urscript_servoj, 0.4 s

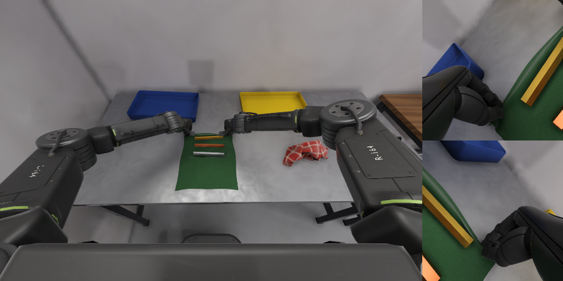R joints 80 23 -119 78 41 -37 78, 600 -83 872, 0 0 -100, 98 22 0, 0, tips 13 33 104, 20 42 106, 4 42 106, -11 38 103, -24 40 92. L joints 65 31 -94 78 40 -43 54, 603 111 873, 0 0 -100, -96 27 0, 0, tips 13 -32 105, 17 -43 106, 4 -40 106, -10 -38 102, -23 -40 92. Torso joints 819. Base. Head 0 54. Camera 125 0 1479, 58 0 -81, 0 -100 0
servoj([1.3934, 0.4000, -2.0747, 1.3601, 0.7206, -0.6538, 1.3632]) # right
rq_move(255) # right
set_thumb([0.013, 0.033, 0.104]) # right
set_index([0.020, 0.042, 0.106]) # right
set_middle([0.004, 0.042, 0.106]) # right
set_ring([-0.011, 0.038, 0.103]) # right
set_little([-0.024, 0.040, 0.092]) # right
servoj([1.1325, 0.5395, -1.6343, 1.3673, 0.6981, -0.7512, 0.9412]) # left
rq_move(255) # left
set_thumb([0.013, -0.032, 0.105]) # left
set_index([0.017, -0.043, 0.106]) # left
set_middle([0.004, -0.040, 0.106]) # left
set_ring([-0.010, -0.038, 0.102]) # left
set_little([-0.023, -0.040, 0.092]) # left
set_torso([0.819])
set_base([0.000, 0.000, 0.0000])
set_head([0.0004, 0.9490])

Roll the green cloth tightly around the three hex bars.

servoj([1.4438, 0.4687, -2.0593, 1.5282, 0.6905, -0.7448, 1.4053]) # right
set_thumb([0.014, 0.048, 0.098]) # right
set_index([0.017, 0.033, 0.102]) # right
set_middle([0.004, 0.036, 0.103]) # right
set_little([-0.023, 0.041, 0.092]) # right
servoj([1.1565, 0.6125, -1.6205, 1.5251, 0.6820, -0.8291, 0.9763]) # left
set_thumb([0.014, -0.050, 0.098]) # left
set_index([0.016, -0.033, 0.102]) # left
set_middle([0.004, -0.034, 0.103]) # left
set_base([0.000, 0.000, -0.0001])
